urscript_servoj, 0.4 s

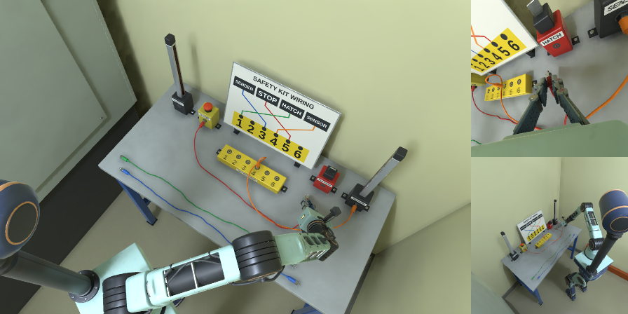R joints 23 57 6 88 -111 -42 -98, 674 -25 897, 45 56 -69, 46 -81 -36, 13. Torso joints 413. Base. Camera 197 -212 2088, 28 37 -89, 81 -58 1
servoj([0.4073, 0.9889, 0.0995, 1.5417, -1.9443, -0.7310, -1.7189])
rq_move(231)
set_torso([0.413])
set_base([0.000, 0.000, 0.0000])

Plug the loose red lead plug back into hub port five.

servoj([0.3723, 0.9291, 0.0733, 1.6179, -1.8729, -0.6993, -1.4481])
rq_move(255)
set_base([0.000, 0.000, 0.0001])
